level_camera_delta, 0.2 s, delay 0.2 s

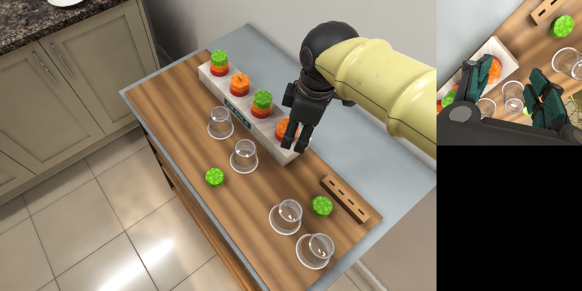R 162 537 336, 0 100 0, -37 0 -93, 62. Camera 1566, -3 87 49, 100 3 0

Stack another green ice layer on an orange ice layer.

R550531403499439500500
